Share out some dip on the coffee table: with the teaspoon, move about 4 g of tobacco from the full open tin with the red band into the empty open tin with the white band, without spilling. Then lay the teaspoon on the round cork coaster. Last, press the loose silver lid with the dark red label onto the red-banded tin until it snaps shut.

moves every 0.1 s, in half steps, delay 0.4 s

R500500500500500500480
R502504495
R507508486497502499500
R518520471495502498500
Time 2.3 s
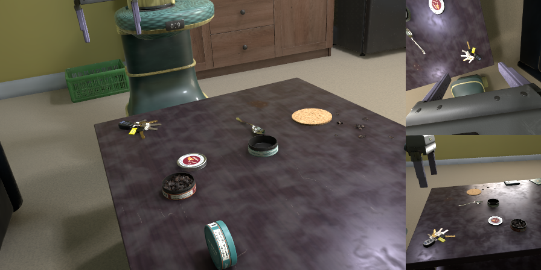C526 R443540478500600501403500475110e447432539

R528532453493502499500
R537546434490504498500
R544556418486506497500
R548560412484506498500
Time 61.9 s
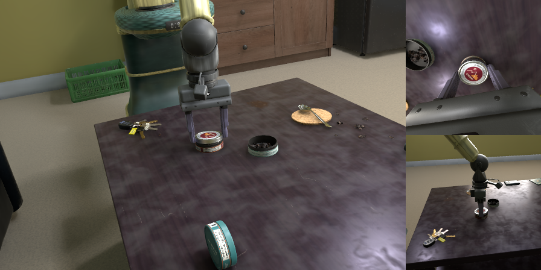C526 R493599449499600500402499483066e487486505

R501494502
R503488501
R502482499
R499480498
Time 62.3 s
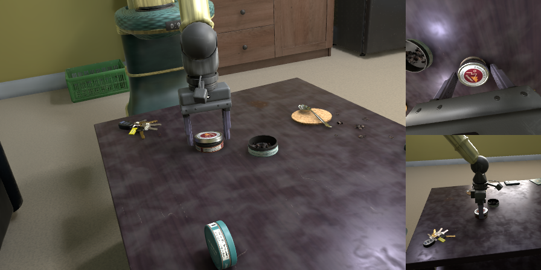C526 R493600449499600500402499483076e487487505

R499482498
R500488500
R500494500
hold
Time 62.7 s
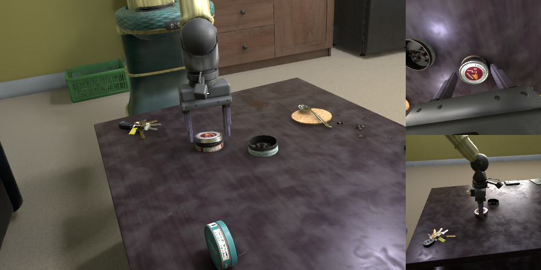C526 R493598449499600500402499483076e487485505

R500500500500500500460
R500500500500500500460
R500500500500500500468
hold
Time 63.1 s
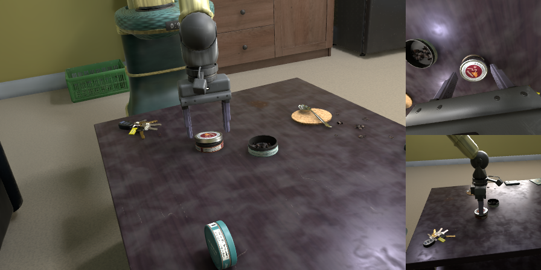C526 R493595448499600500402499483076e487483506

hold
R500504500
R500510500
R500516500
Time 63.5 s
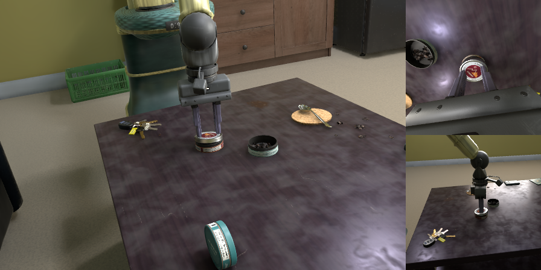C526 R493595448499600500402499483033e487483506

R500522500
R500528500
R500536500
R501540502
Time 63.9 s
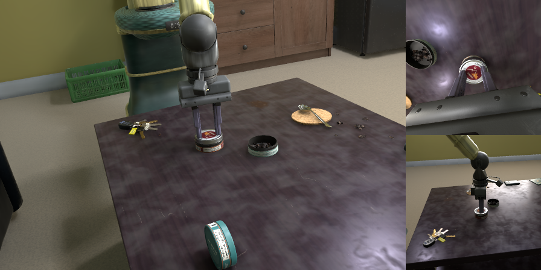C526 R493596448500600500402500483033e487484506

R499542503
hold
hold
R500544504
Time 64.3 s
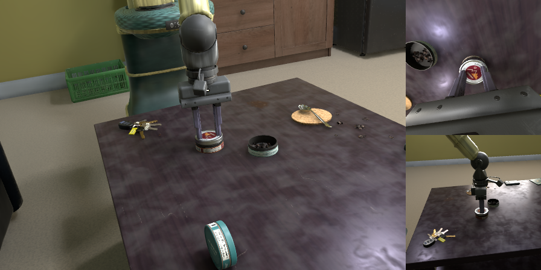C526 R493596448500600499402500483033e486485505

hold
hold
R500544504
hold
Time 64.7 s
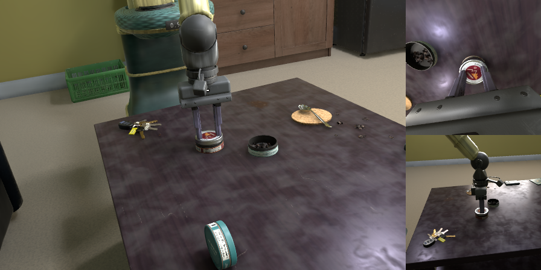C526 R493596448500600499402500483033e486485505

hold
hold
hold
hold
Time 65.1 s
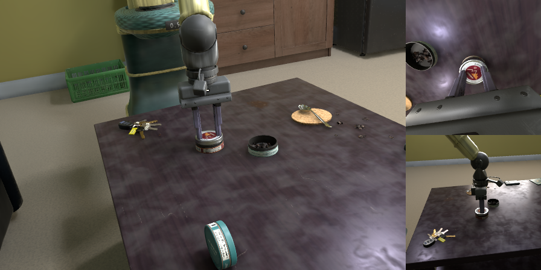C526 R493596447500600499401500483033e486485505

hold
hold
R498544505
hold
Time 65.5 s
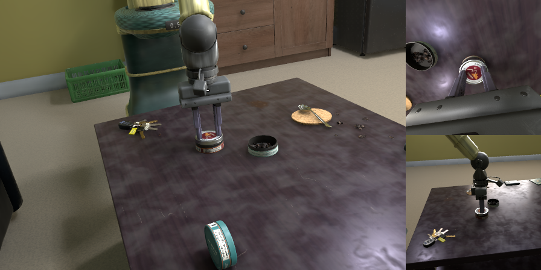C526 R493596447500600498401499483033e486485505

hold
R500544504
hold
hold
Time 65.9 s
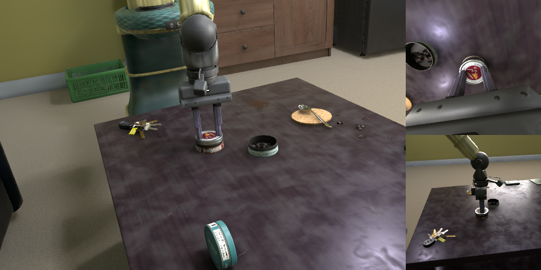C526 R494596447500600498402499483033e487485505

hold
hold
hold
hold
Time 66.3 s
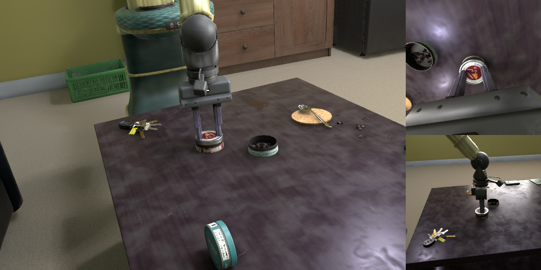C526 R494596447500600499402499483033e487485505

hold
hold
hold
hold
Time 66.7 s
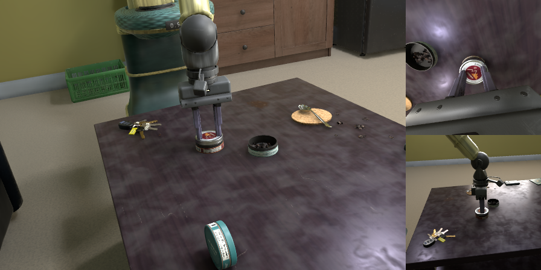C526 R494596447500600498402499483033e487485505

hold
hold
hold
hold
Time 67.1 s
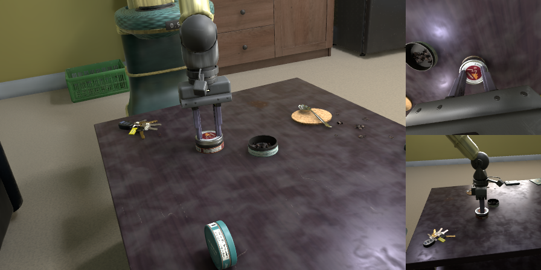C526 R494596447500600498402499483033e487485505

hold
hold
hold
hold
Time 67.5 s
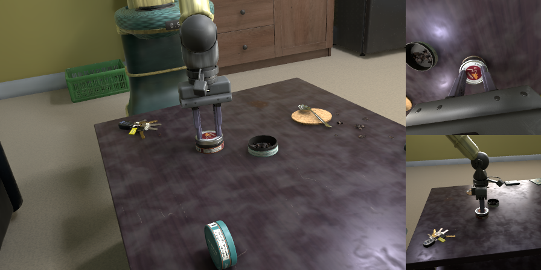C526 R494596447500600498402499483033e487485505

hold
hold
hold
hold
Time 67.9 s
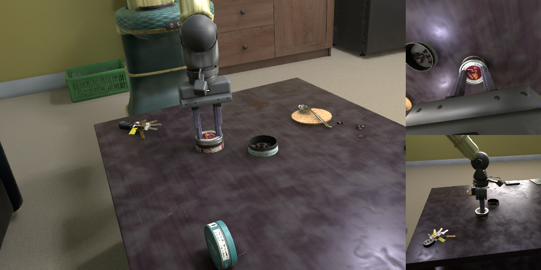C526 R494596447500600498402499483033e487485505

hold
hold
hold
hold
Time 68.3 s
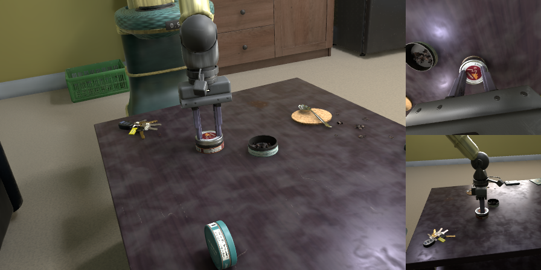C526 R494596447500600498402499483033e487485505

hold
hold
hold
hold
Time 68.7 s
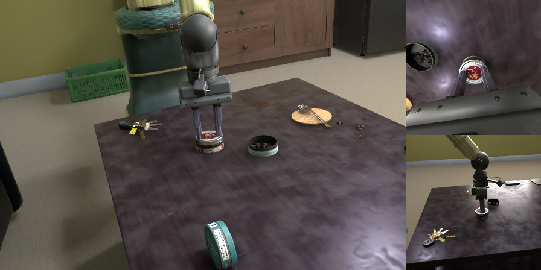C526 R494596447500600498402499483033e487485505

hold
hold
hold
hold
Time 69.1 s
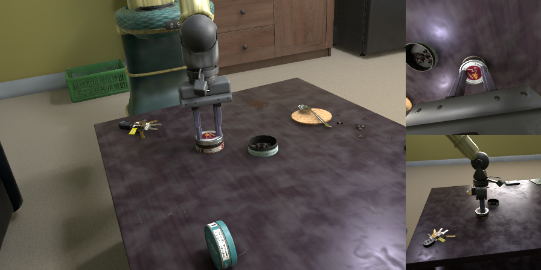C526 R494596447500600498402499483033e487485505

hold
hold
R499538507
R499534507
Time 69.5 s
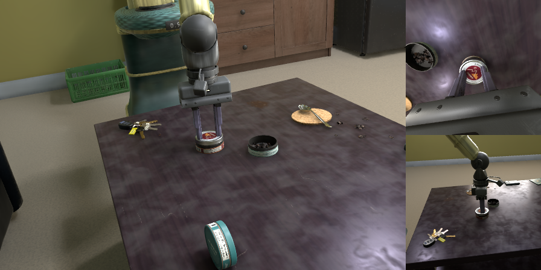C526 R494596447500600498402499483033e487485505

R498528505
R498520505
R499518503
R500518500
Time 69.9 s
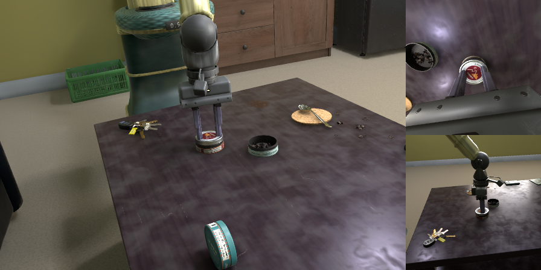C526 R494596447500600498402499483033e487485505

R499518498
R498518496
R498518496
R498518496
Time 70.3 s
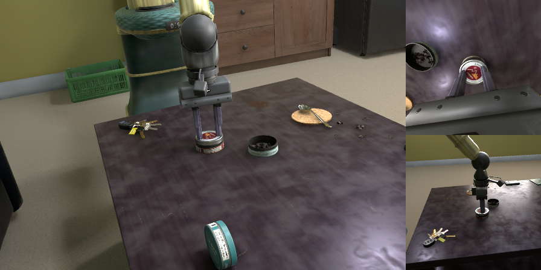C526 R494596447500600499402500483033e486485505

hold
hold
hold
hold
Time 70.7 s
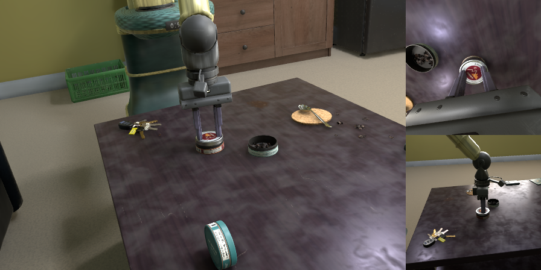C526 R494596446500600500402500483033e486486505

hold
hold
hold
hold
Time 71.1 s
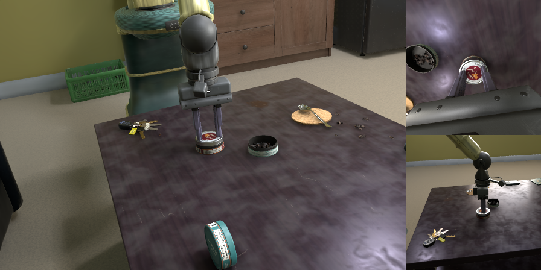C526 R494596446500600500402500483033e486486505

hold
hold
hold
hold
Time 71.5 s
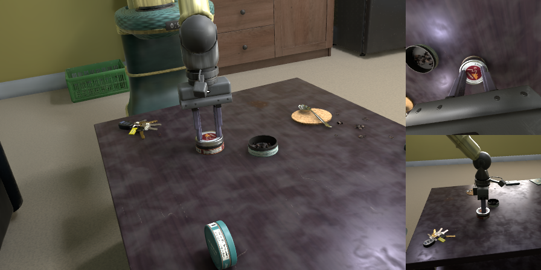C526 R494596446500600499402500483033e486486505

hold
hold
hold
hold
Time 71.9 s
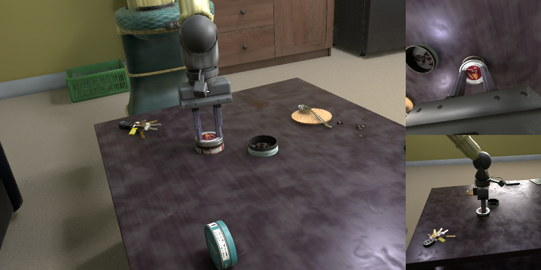C526 R494596446500600499402500483033e486486505

hold
hold
hold
hold
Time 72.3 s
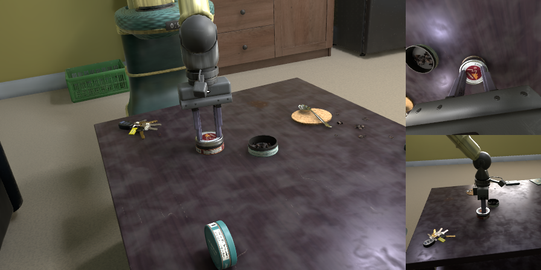C526 R494596446500600499402500483033e486486505

hold
hold
hold
hold
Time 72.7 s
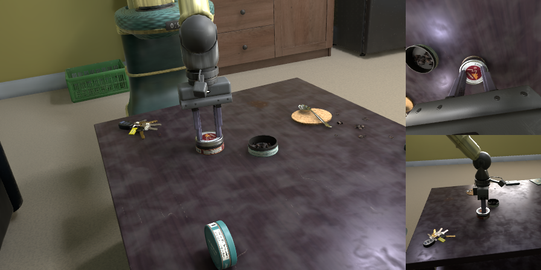C526 R494596446500600499402500483033e486486505

hold
hold
hold
hold
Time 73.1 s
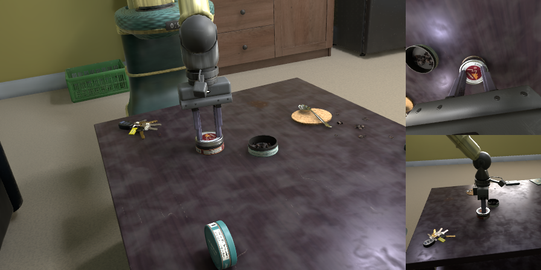C526 R494596446500600499402500483033e486486505

hold
hold
hold
hold
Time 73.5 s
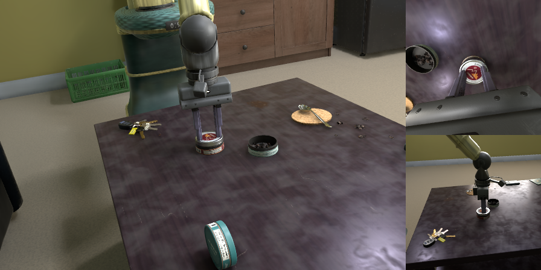C526 R494596446500600499402500483033e486486505

R500508504
R499498507
R497492523
R494488537
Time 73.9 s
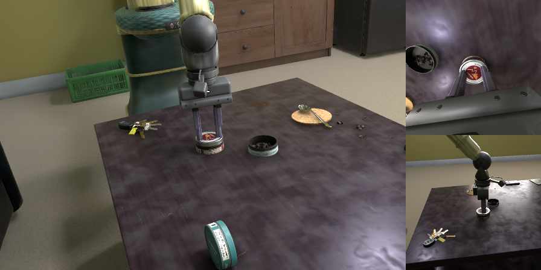C526 R494596446500600499402500483033e486486505

R491494551
R491504551
R494518533
R497526508
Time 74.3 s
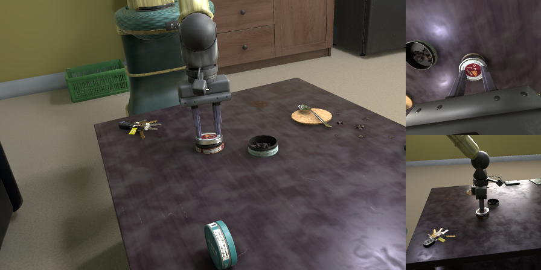C526 R493595449499600500402499483033e486484506

R499520494
R502506490
R502500490
R501500493
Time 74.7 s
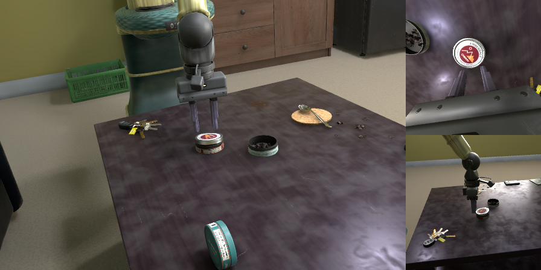C526 R492597457499600500402499483033e486478508

hold
R499496498
R501484497
R501472493
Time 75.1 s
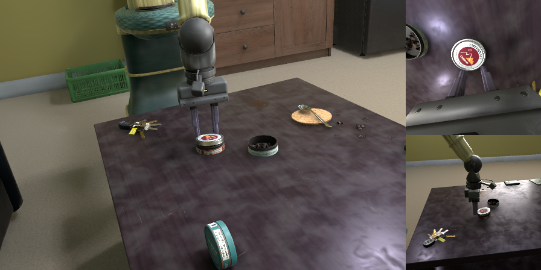C526 R492599455499600500402499483033e486481507

R504476474
R508486453
R506496454
R506500467
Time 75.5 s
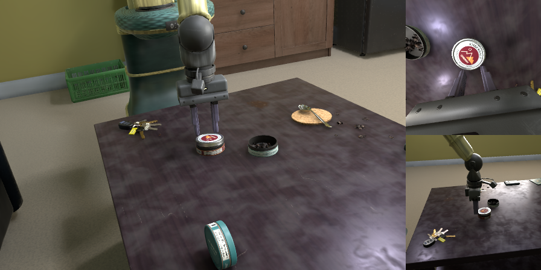C526 R492597455499600500402499483033e486480507

R503500481
hold
hold
hold
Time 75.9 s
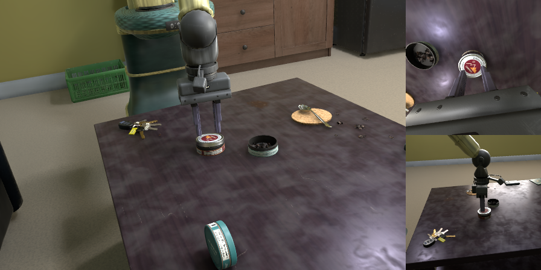C526 R493594446499600500402499483033e486483506

R500500500499500498540
R500500500499500498540
R500498500500500500540
R500498500500500500521
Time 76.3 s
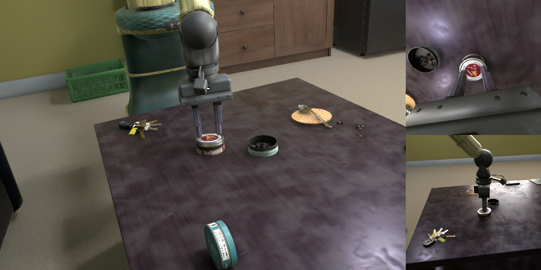C526 R494594445499600500402499483033e486486505

hold
hold
R500502500498500501500
R500506500494500501500
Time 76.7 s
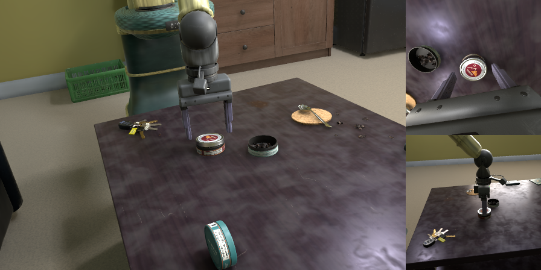C526 R494594445500600500402500483084e485485505

R500510500488500498500
R500516500483500496500
R501518502486500497500
R501514502493500499500
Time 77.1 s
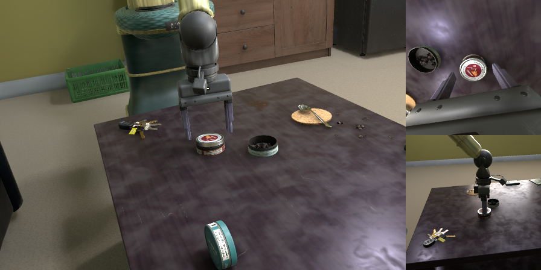C526 R494594445500600499402500483084e486485505

R500508500
hold
hold
R501498502500500500460
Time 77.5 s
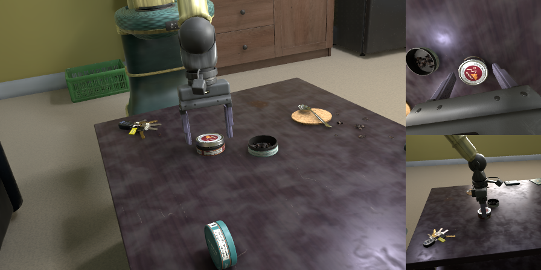C526 R494598445502599489401500483084e486483506

R500498500500500500460
R500500500500500500460
R500500500500500500490
R500500500500500500490
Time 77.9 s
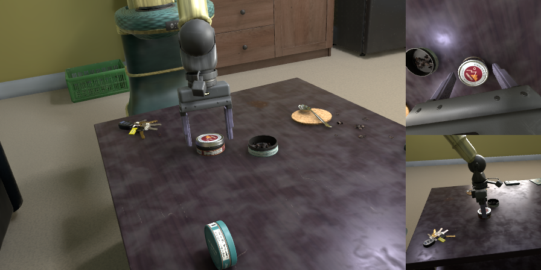C526 R494599445502599489401500483084e486484505

R500500500500500500490
hold
hold
hold
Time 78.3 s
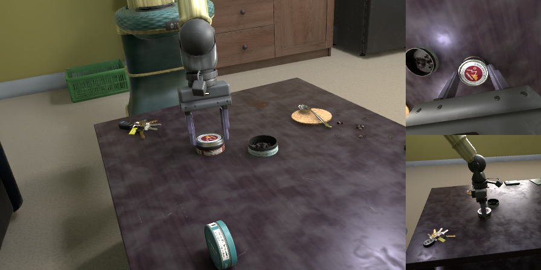C526 R494598445502599489401500483065e486484505

hold
R500496500
R501490502
R500480500
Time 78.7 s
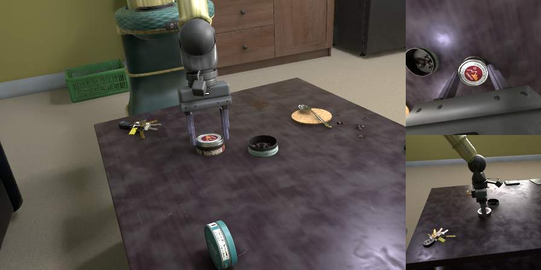C526 R494598445502599489401500483065e486484505

R501470497497500499500
R503466486496500500500
R504464474493500499500
R506464463491500499500
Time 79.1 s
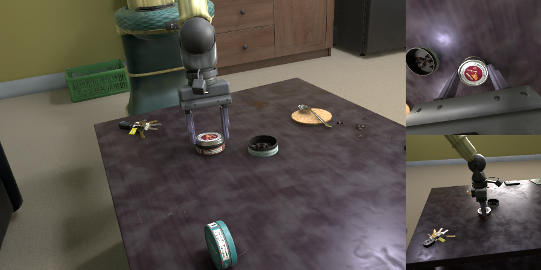C526 R494597445502599489401500483065e486483506

R507468460488500498500
R506478469
R503486481496500500500
R499494494
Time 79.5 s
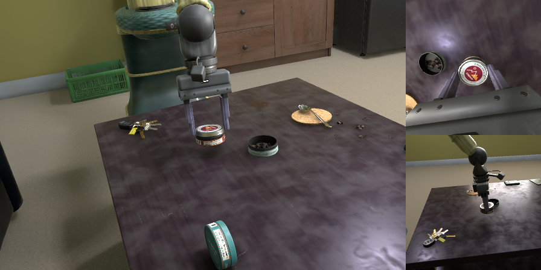C526 R494590441503599485401500483065e485479507

R499496498497500499500
hold
R500500500
hold
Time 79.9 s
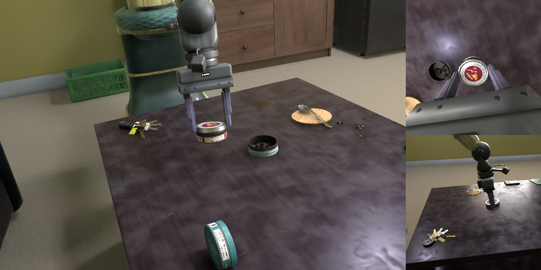C526 R496586435503598480401500483065e485479507

R501506502503500501500
R500512504
R499524507505500502500
R497534512509500501500
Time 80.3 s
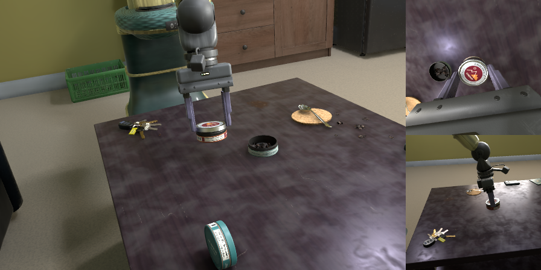C526 R496586435503598479401500483065e485478507

R497540514509500501500
R497540512509500501500
R499530507507500501500
R499522503
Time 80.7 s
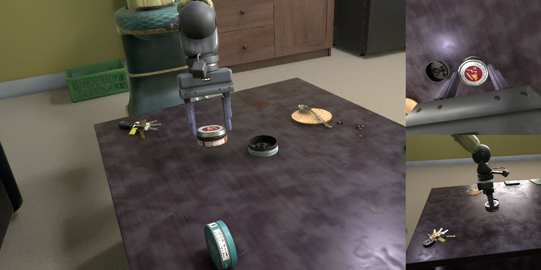C526 R495588436503598481401499483065e486481506

R501510497
R501504497502500499500
R500500496
R500502496503500501500
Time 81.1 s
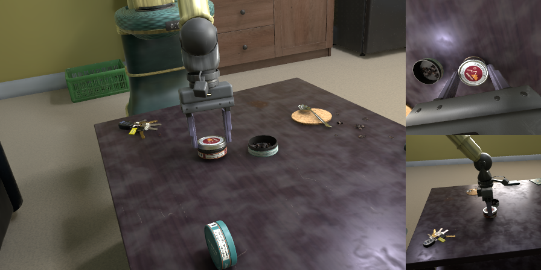C526 R495597438502599488401500483065e485487504

R500502496
R501504497504500500500
R501504497507500501500
R499506498
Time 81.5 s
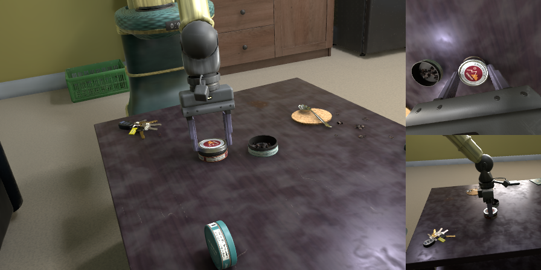C526 R495598437502599489401500483065e485490504

R501506497505500502500
R500508496507500501500
R499508498507500501500
R499510498505500502500
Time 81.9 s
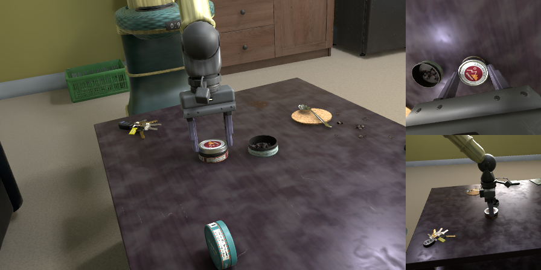C526 R495598436501600493402500483065e485492503

R499510498505500502500
R500512496505502502500
R501512497507502501500
R501514497507500501500
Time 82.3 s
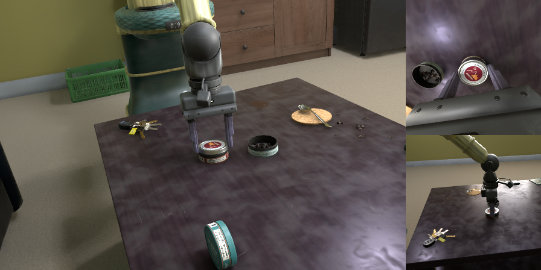C526 R495598436501600497402500483065e484495502

hold
R500514500503500501500
hold
hold
